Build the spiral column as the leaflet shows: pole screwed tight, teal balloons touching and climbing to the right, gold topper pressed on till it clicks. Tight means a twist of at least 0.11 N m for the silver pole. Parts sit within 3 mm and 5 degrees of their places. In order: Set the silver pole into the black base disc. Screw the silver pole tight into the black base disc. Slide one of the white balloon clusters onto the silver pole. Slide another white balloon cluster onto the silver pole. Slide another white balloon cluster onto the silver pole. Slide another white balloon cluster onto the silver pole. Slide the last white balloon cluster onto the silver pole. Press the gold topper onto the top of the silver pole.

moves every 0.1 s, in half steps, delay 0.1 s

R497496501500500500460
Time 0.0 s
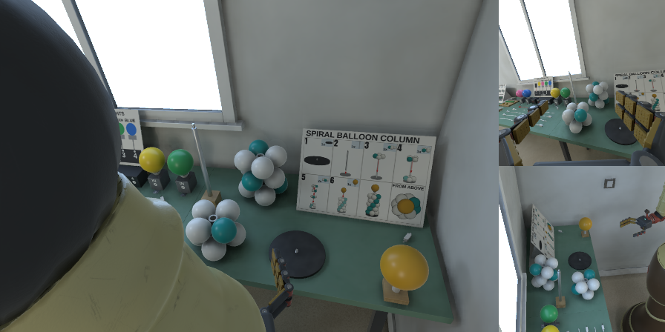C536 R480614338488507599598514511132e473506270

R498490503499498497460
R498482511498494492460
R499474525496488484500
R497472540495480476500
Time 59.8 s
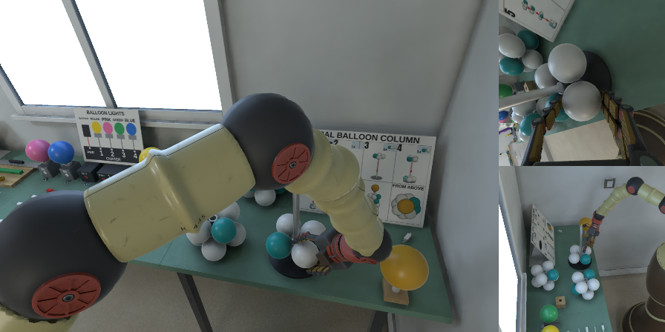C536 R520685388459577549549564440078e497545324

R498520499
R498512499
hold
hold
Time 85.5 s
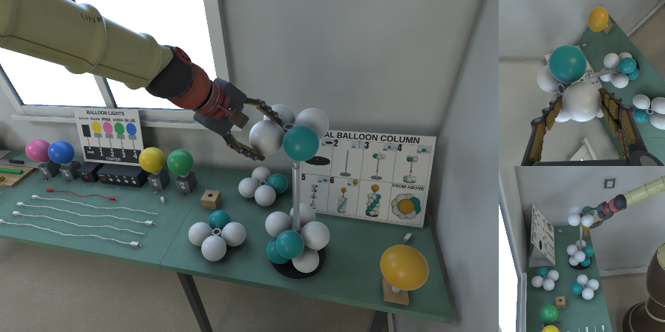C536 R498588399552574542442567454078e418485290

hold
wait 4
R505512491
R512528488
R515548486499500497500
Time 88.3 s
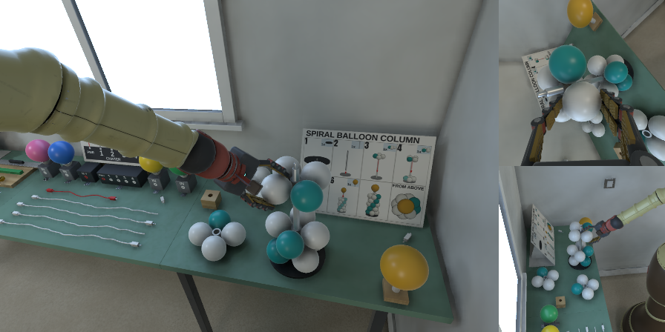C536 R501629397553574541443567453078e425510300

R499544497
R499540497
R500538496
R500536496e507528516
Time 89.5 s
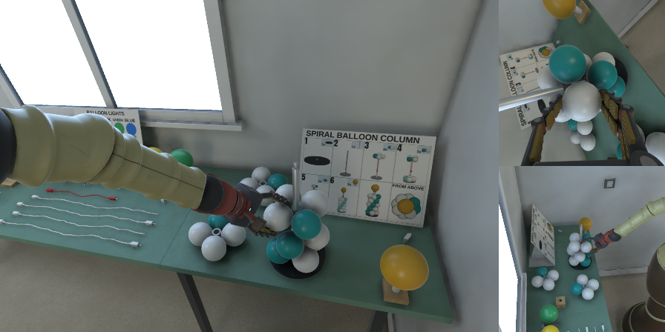C536 R501653397552574541443567453078e428526306

R499510497
hold
hold
hold
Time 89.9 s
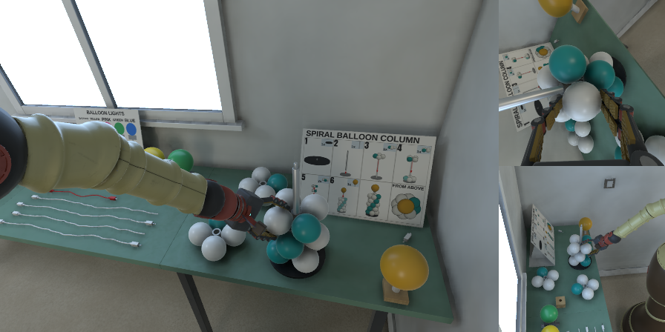C536 R500656397553574541443567453078e428528306

R501496498
R501496498500502500514
R499496497500502500511
hold
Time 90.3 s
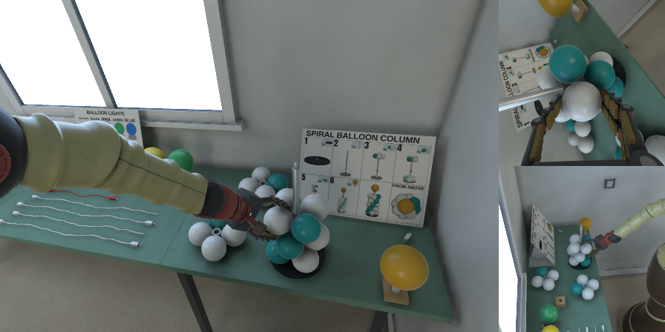C536 R501656397553574541442567453078e429527307

hold
hold
hold
R497490493
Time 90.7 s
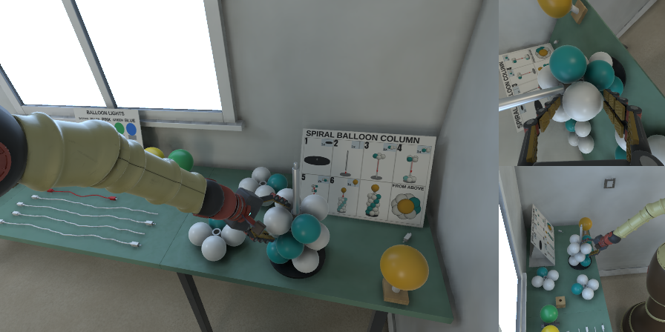C536 R500656397553574541442567453089e428527307

R487478487
R476468490501500503500
R468466499500498504500
R464472509499498506500
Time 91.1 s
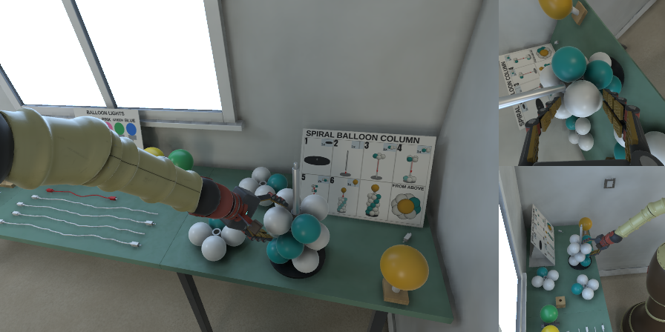C536 R497652396552575541442566453089e426522305

R464476518496500507500
R464484530497500510500
R465494547496500511500
R467506559497500512500
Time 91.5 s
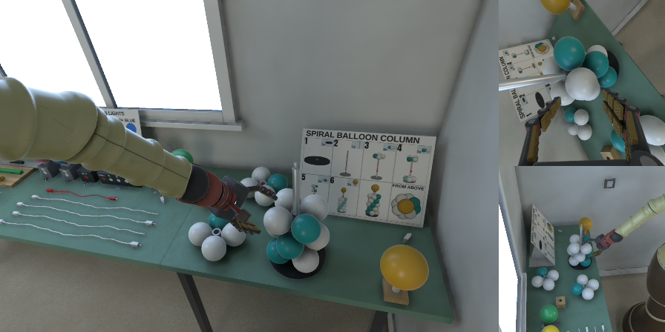C536 R490648401548578540439562452089e427515311

R468514574496498514500
R469520584497498512500
R467524594500498512500
R467528599505498508500
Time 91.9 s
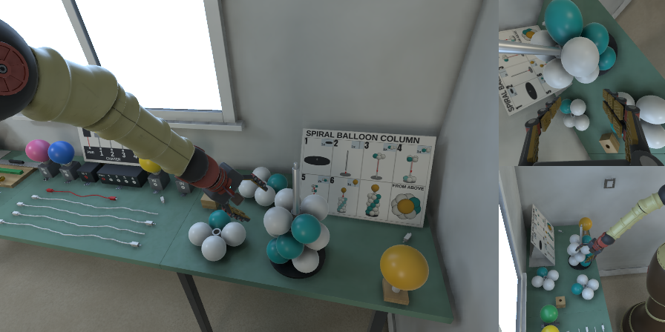C536 R483652417541583538434556450089e430515329

R467530602512498503500e499548576
R467530599514498499500e496554570
R463530597512500500500e493558570
R462530599510502503500
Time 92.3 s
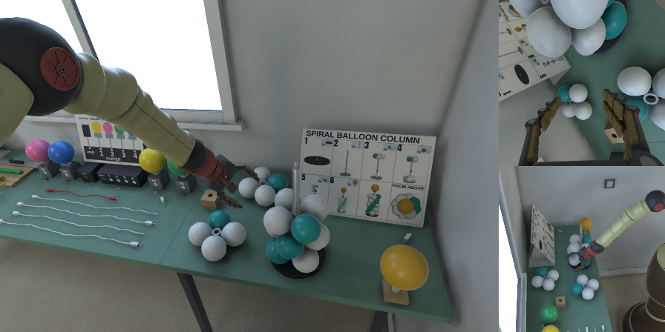C536 R476659438539582543433557452089e429524343

R462532599506504506500
R468534593505504508500
R475538585504502509500
R486538566504502509500
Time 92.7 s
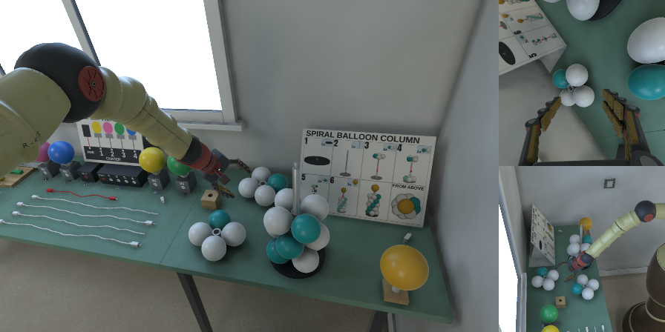C536 R469667458537582543429555456089e428534358

R499532544
R507520520
hold
hold
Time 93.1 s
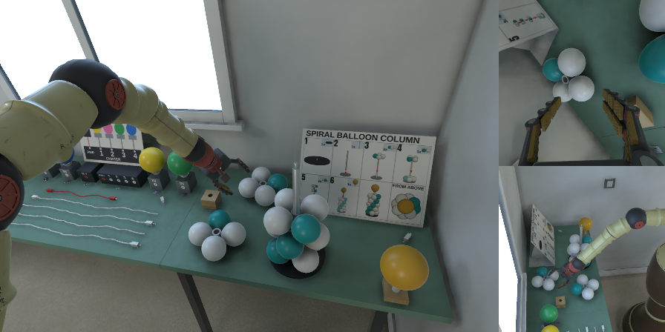C536 R468674466535583544427553457089e429540363

R500494496502500501500
hold
R501498498
hold
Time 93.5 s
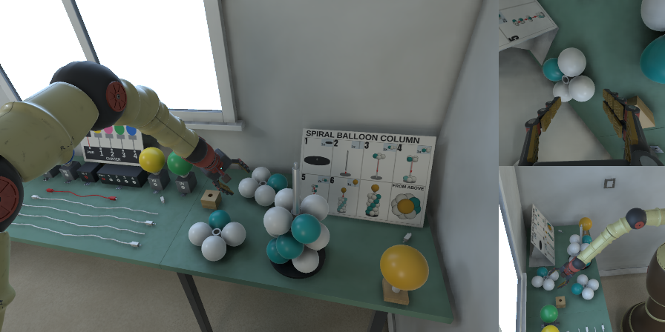C536 R468674466534583544427553457089e429540363

R501498498
R506508501
R511522509
R516538516
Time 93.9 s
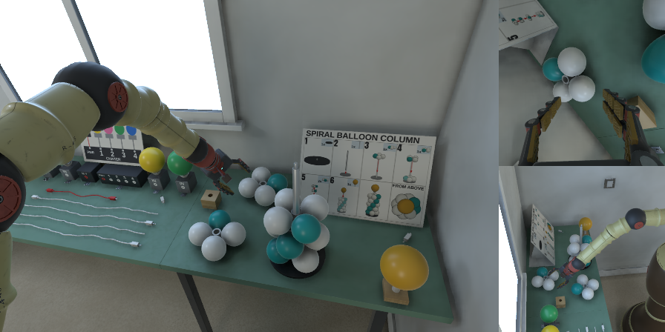C536 R469675467534583544427553457089e430543365

R519546523500498500500
R522546522
R520540521
R515530514
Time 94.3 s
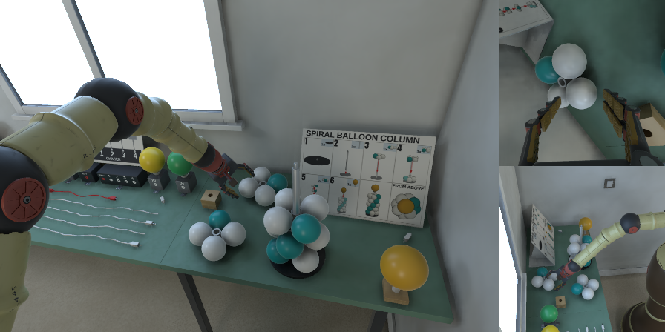C536 R473685472534583544427552456089e433553370

R511522509
R509516508
R508516507
hold
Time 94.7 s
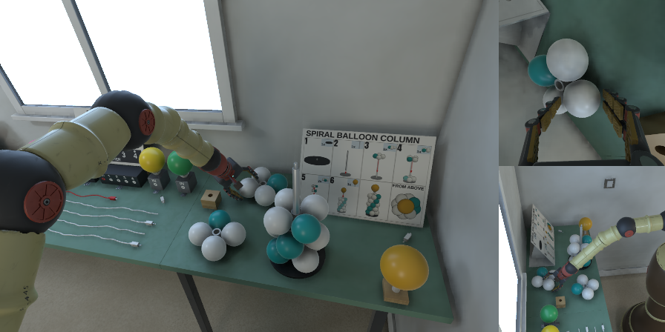C536 R476690475534583544427553457089e434558372

R501500498
R499494497
hold
hold
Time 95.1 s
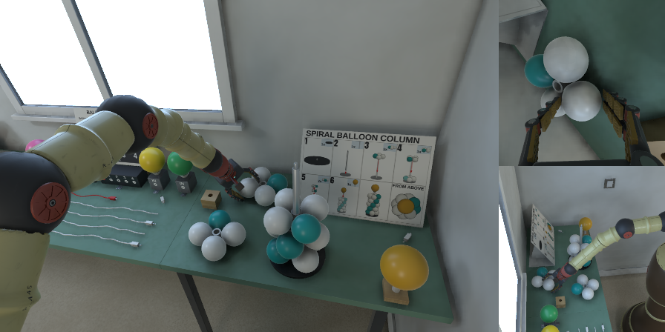C536 R476692476534583544427553457089e434559372

R500496496500500500482
hold
hold
hold
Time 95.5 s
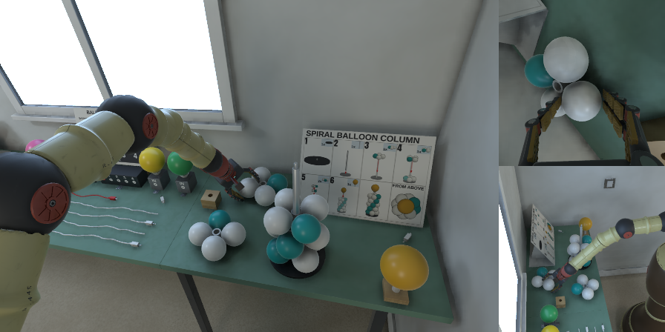C536 R476692476534583544427553457088e434559372

hold
hold
hold
R499496497500500500492
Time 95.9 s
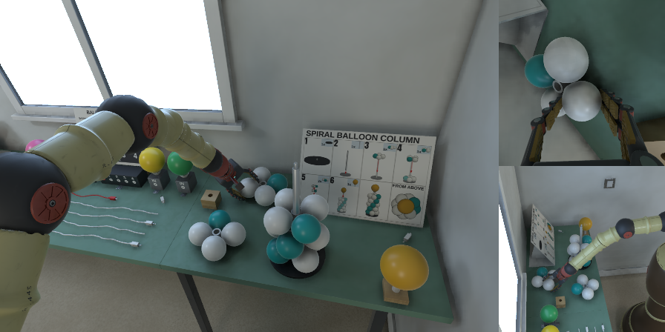C536 R476692476534583544427553457078e434559372

R499494497
R499478495
R499456490503502499500
R497426482
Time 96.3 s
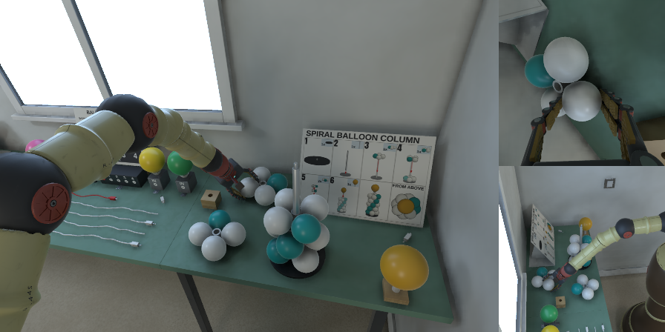C536 R476690476534583544427553457078e434556371

R497410470501506498500
R498400461501508498500
R495400453500510500500
R495402446500510500500
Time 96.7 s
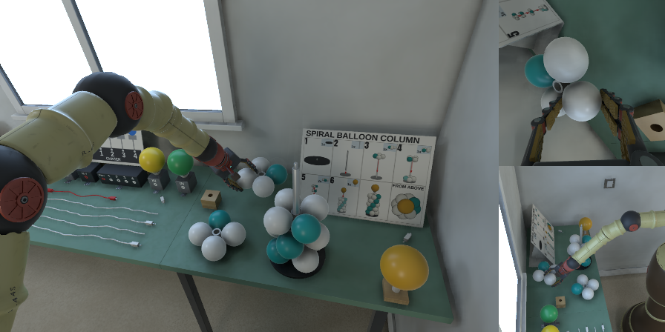C536 R475672470536582544426554461078e432540364

R496400444499512497500
R496402440499512497500
R496400440499512497500
R496400437501514498500
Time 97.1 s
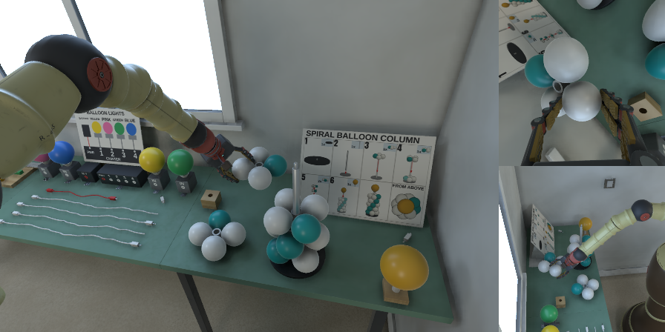C536 R474653460540581542424556466078e428523352

R497400435501514498500
R496402432501514498500
R498404433501514498500
R500404434499516497500
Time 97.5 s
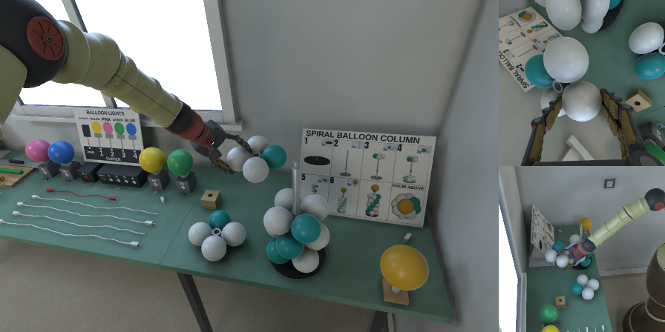C536 R474633447545580540422557474078e424508338

R501402436499516497500
R506402436498516499500
R513402435500516500500
R524402437499516502500
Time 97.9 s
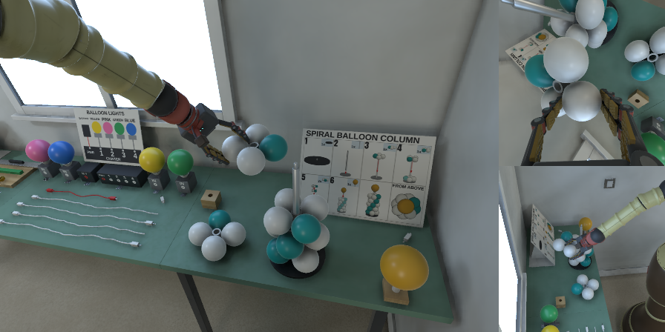C536 R474614435550579536421558482078e421497324

R536406440499518502500
R555414447498518503500
R573428452495518504500
R583444451494516506500
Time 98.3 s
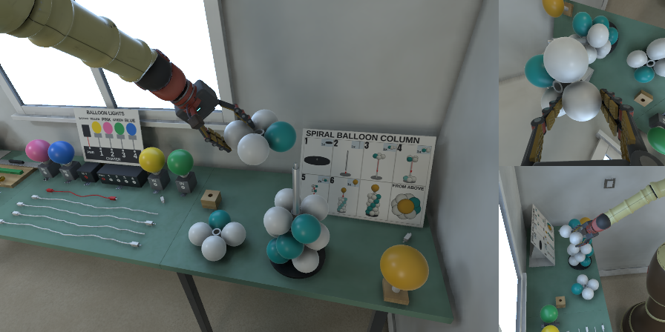C536 R482597424552580530418557491078e422489314

R584458450496514507500
R576470447498512503500
R566478448499510502500
R550486455499508502500
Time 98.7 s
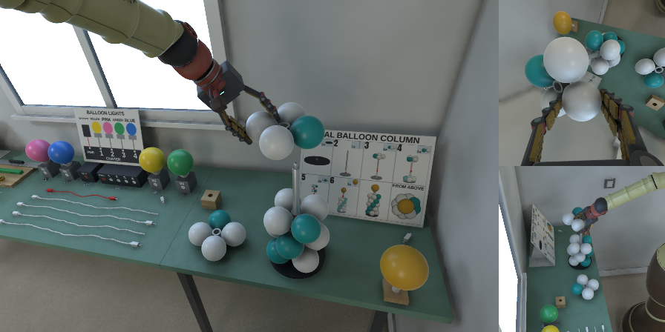C536 R499590415551583523416553497078e426487310

R537492466499506502500
R526496476
R518500485
R512500488500502500500
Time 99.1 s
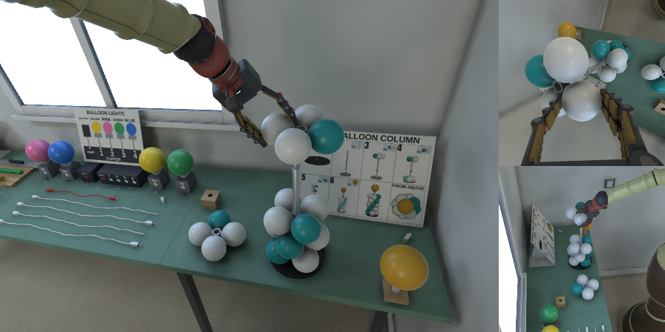C536 R506589409551583521415553500078e427487309

R505498491
hold
R500496496
hold
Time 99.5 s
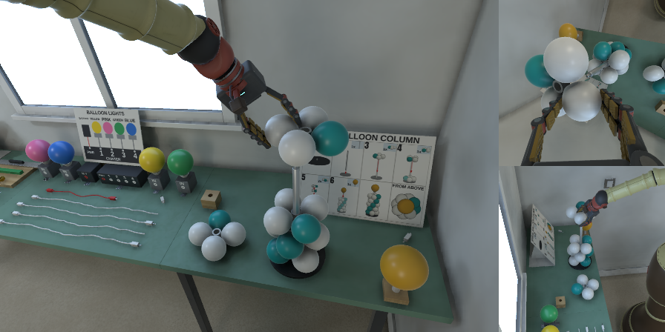C536 R507589408552583521415553501078e428487309

hold
R489510498498502499500
R478524501
R473544502
R477554503
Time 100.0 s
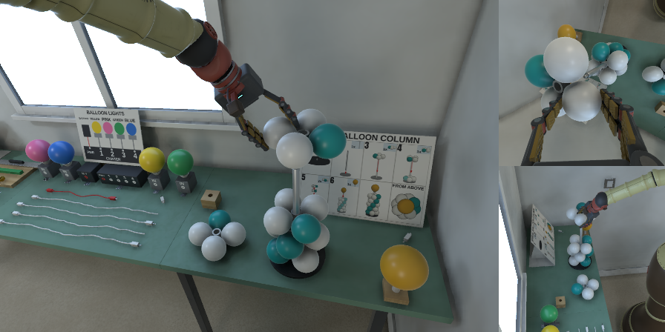C536 R504593409552583519415553501078e427488311

R487558499
R497552498
R500540496
R500528496501500498500
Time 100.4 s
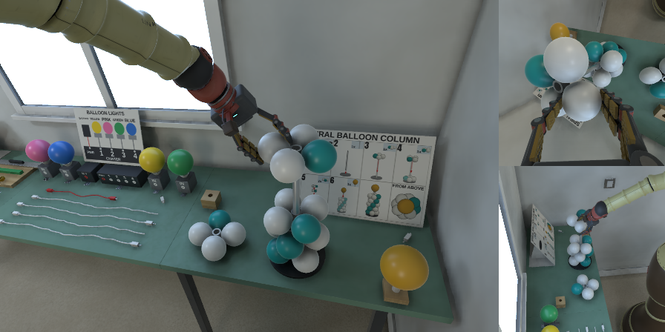C536 R502604410552583519415553501078e429491315

R500520496
R500520496
R500520496
R499520497
